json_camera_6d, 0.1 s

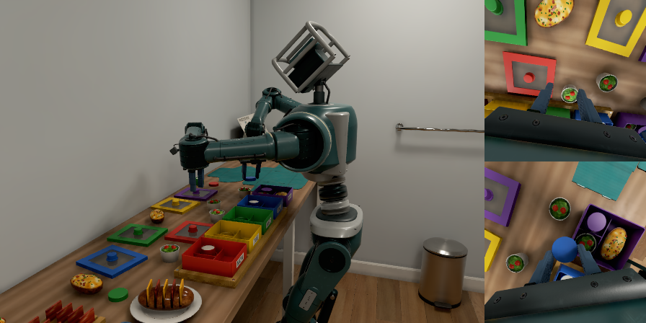R 35 61 1669, -6 89 45, 96 -8 28, 47. L -168 92 1478, 1 97 23, 40 -21 89, 46. Base. Camera 553, -1 -97 -23
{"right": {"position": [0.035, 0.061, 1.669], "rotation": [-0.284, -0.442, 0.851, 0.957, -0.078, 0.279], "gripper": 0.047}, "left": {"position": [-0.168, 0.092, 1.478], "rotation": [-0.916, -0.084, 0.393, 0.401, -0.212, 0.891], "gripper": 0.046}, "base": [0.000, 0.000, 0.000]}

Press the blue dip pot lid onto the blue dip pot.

{"right": {"position": [0.044, 0.086, 1.618], "rotation": [-0.287, -0.489, 0.824, 0.955, -0.079, 0.286], "gripper": 0.038}, "left": {"position": [-0.175, 0.094, 1.475], "rotation": [-0.929, -0.086, 0.360, 0.370, -0.212, 0.905], "gripper": 0.046}, "base": [0.000, 0.000, 0.000]}
